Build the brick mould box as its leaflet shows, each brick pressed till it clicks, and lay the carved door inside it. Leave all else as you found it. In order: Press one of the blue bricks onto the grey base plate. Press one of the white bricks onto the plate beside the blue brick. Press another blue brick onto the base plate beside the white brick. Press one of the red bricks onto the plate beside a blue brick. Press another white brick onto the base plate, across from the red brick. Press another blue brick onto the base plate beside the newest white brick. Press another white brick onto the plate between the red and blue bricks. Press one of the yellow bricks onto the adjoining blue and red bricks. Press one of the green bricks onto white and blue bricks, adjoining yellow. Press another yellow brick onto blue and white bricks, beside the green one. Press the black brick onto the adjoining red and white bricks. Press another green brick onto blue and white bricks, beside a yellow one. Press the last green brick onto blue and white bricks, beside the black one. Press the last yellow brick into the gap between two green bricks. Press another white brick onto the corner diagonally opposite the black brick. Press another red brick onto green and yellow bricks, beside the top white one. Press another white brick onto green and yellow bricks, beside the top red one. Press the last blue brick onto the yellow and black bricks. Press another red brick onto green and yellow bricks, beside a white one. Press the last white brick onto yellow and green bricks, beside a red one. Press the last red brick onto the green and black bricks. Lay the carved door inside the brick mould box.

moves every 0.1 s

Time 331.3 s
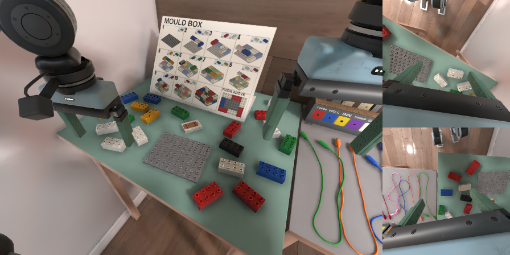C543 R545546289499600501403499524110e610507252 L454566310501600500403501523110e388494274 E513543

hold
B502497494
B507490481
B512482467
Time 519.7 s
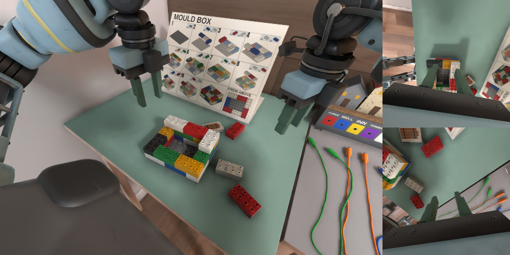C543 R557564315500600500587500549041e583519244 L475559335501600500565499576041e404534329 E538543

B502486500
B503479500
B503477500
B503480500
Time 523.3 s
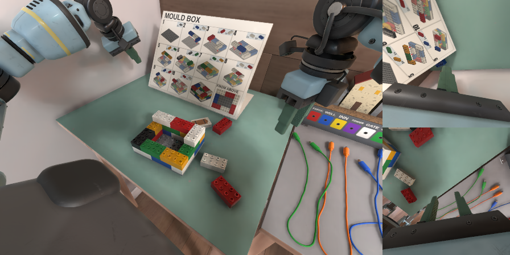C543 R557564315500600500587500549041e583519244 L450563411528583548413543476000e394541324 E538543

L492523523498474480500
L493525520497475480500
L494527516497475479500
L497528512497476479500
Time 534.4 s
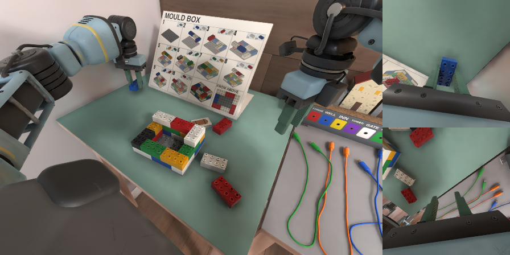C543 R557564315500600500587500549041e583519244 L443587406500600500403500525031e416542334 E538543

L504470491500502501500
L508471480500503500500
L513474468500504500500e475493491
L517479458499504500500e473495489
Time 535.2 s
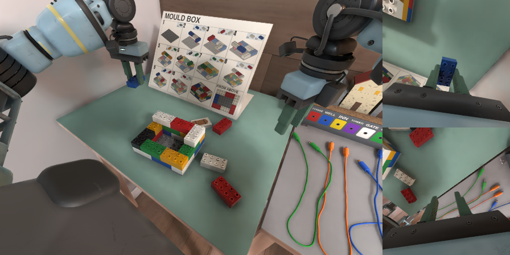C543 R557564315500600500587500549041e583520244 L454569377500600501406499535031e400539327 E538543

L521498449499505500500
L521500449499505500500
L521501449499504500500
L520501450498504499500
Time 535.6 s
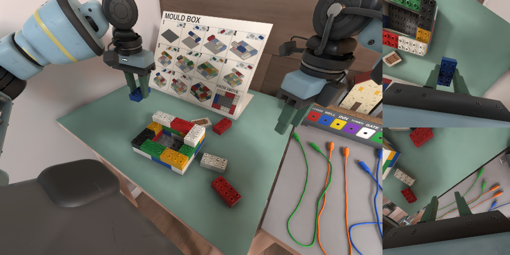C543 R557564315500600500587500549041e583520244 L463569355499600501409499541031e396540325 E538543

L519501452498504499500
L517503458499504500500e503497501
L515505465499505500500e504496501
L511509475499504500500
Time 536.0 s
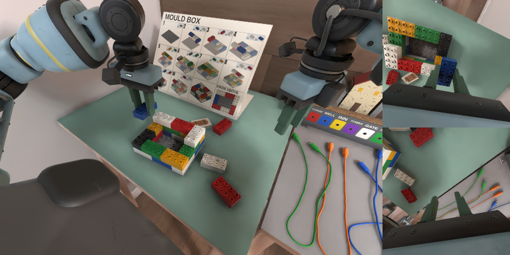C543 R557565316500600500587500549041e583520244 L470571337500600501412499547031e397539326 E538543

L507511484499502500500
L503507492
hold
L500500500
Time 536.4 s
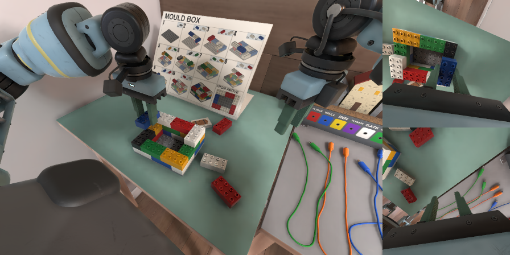C543 R557564315500600500587500549041e583520244 L471573332500600500413500548031e398539326 E538543

hold
hold
L499504500
L499508500
L499512500
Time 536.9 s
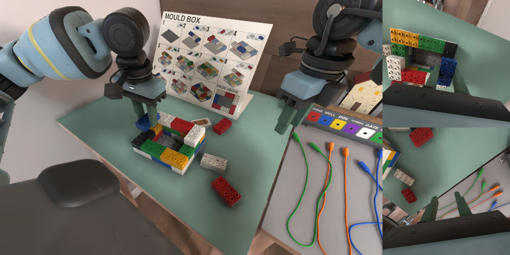C543 R557565315500600500587500549041e583520244 L471576333500600500413500548031e397540326 E538543

L500514500
L500512500
L500508501
L500504501
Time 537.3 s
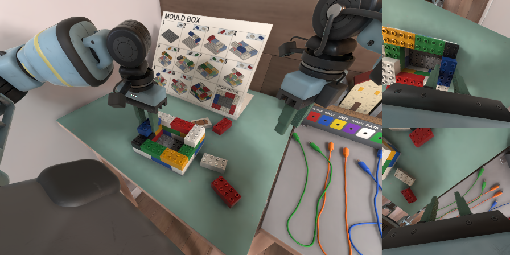C543 R557565315500600500587500549041e583520244 L471580333500600500413500549031e396541326 E538543

hold
hold
hold
L500500500500501500500
hold
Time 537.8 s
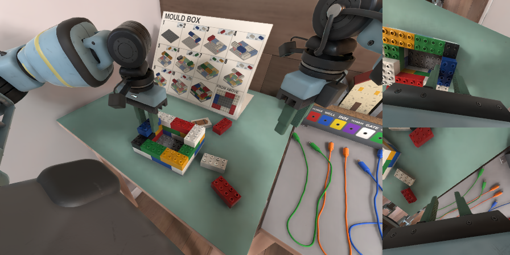C543 R557565315500600500587500549041e583520244 L471580333500600500413500549031e396541326 E538543

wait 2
L500501501
L500502501
L500505501
L500511500
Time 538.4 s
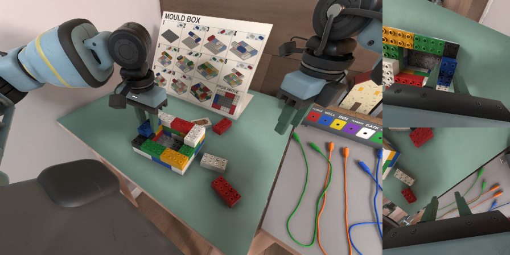C543 R557565315500600500587500549041e583520244 L471581333500600500413500549031e396542326 E538543

L500517500
L500516500
hold
hold
hold
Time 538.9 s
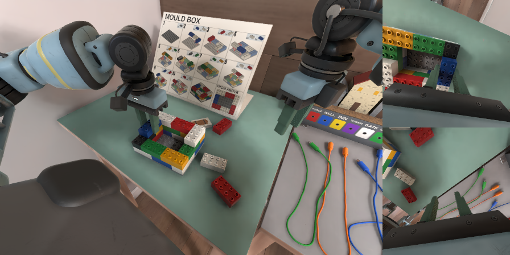C543 R557565316500600500587500549041e583520245 L472582334500600501413500549031e396542326 E538543

L500508500
L500502500
L500501500
hold
hold
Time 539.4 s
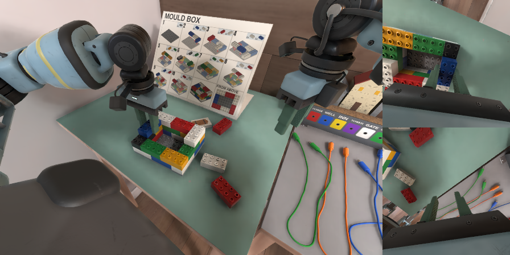C543 R557564315500600500587500549041e583520244 L471582333500600501413500549031e396542325 E538543

hold
L500501500499501500514
hold
hold
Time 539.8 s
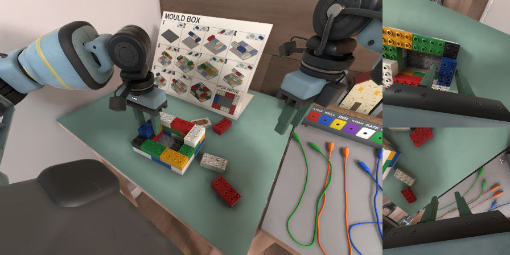C543 R557564315500600500587500549041e583520244 L471582333500600500413500550045e396542325 E538543

hold
R500499499 L500498500
R503491496 L500487500
R506482491 L501476500
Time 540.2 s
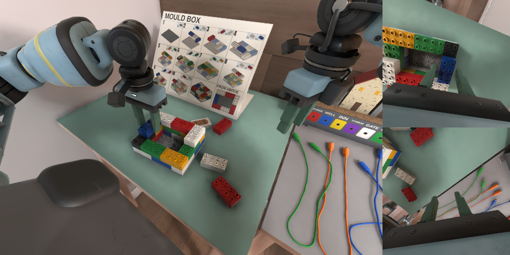C543 R557562314500600500587500549041e583519244 L471578333500600500413500550045e396542325 E538543

R513479479 L507474501
R521482468 L516478504500502500500
R527488460 L529485508500504500500
R529493456500500500500 L539491511500504500500
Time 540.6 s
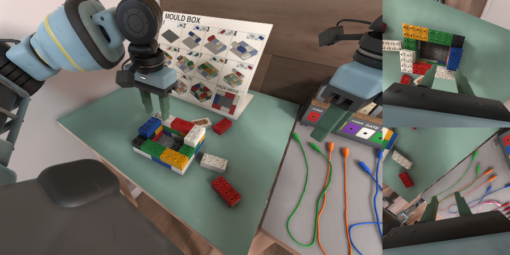C543 R566555300500600501587500549041e594515233 L480570335500600500415500553045e405539330 E538543

R529497453e535496457 L545495512501505500500e544490517
R529499453 L548499513501505500500e544490514
R529499453 L548501513500505500500
R530499453 L548504513500505500500
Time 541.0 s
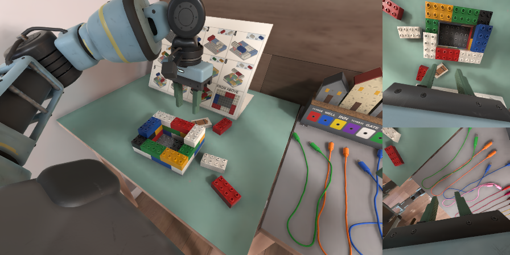C543 R578555279499600501587500549041e609514214 L501569341500600499419500559045e424536336 E538543

R530500454499500499500 L548507514501505500500
R529500453 L548509513501505500500
R529500453 L545513512500504499500
R529499453e513509449 L541518511500504499500
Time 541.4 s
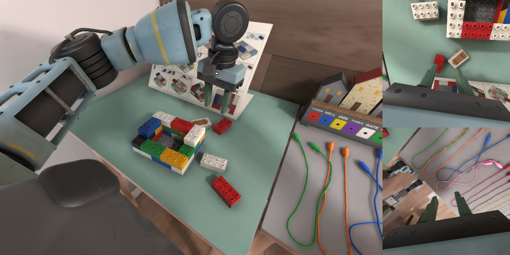C543 R590555258500600500587500549041e617518193 L521574346500600499424500565045e444536338 E538543

R529499454e509509449 L532523509501505500500
R529499453e506512450 L522525506501505500500
R529500453e503514450 L512522504500504499500
R529499453e499513452 L505517502500503499500
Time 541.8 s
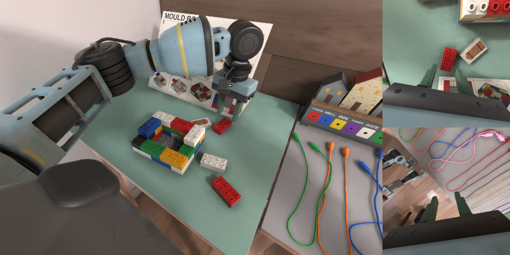C543 R602555238499600501587500549041e620523170 L530583348500600500428500570045e454540337 E538543

R528500453 L501510501
R527501455
R525503460
R520505467
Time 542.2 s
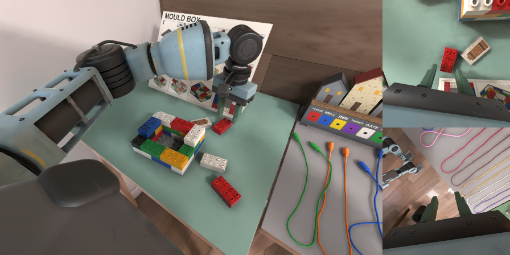C543 R613556219499600501587500549041e618530151 L530585348500600500429500570045e454541337 E538543

R514508477499501499500
R509510486
R505507493
hold
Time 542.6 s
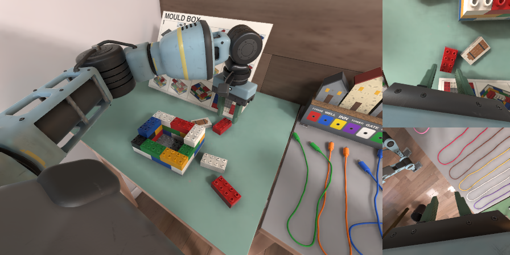C543 R617559213500600500588500548041e616534144 L530585348500600500429500570045e454541337 E538543

hold
hold
hold
L499505500500501500500
L497510500
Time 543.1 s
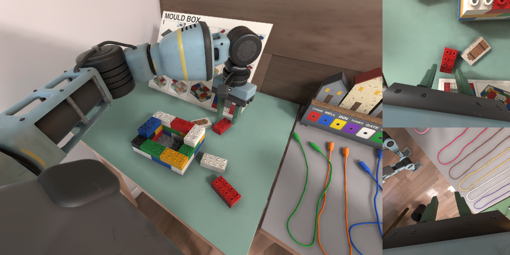C543 R617559214500600500588500548041e616534144 L530586348500600500429500571045e454542337 E538543

L498514500
L499515500e500503501
Re499497499 L500513500
L500509500
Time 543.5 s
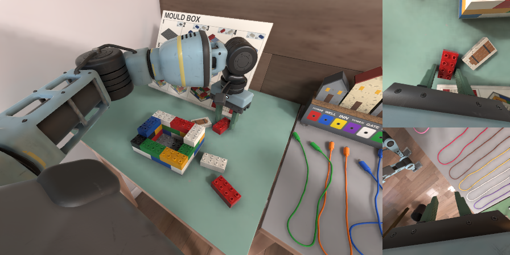C543 R617559214500600500588500548041e616534144 L529591349500600500429500571045e453544337 E538543

hold
hold
hold
L500500500500500500460
L500500500500500500460
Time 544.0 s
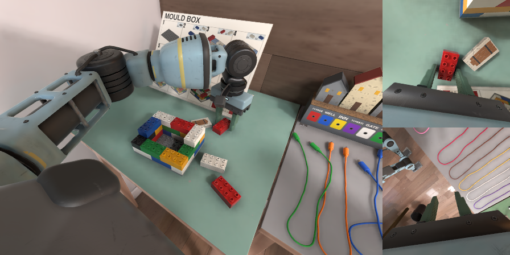C543 R617559214500600500588500548041e616534144 L529592349500600500429500571044e453544337 E538543

L500500500500500500460
L500500500500500500469
hold
hold
L500486500
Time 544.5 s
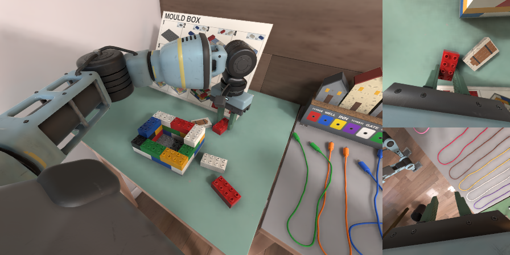C543 R617559214500600500588500548041e616534144 L529592349500600500429500571031e453544337 E538543

L500473500
L498468497500499500500
L493471492500497501500
L484472483500495500500
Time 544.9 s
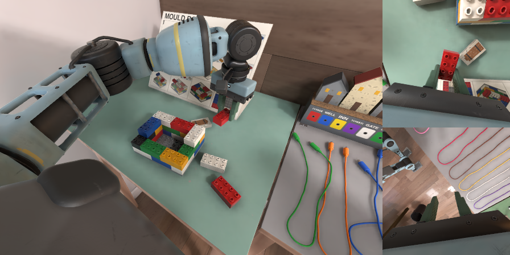C543 R617559214500600500588500548041e616534144 L528580347500600500428500569031e452539337 E538543

L476475473500493500500
L470480467500493500500
Re500500501 L467487463499493500500e469494500
L465492460499493500500e469494499
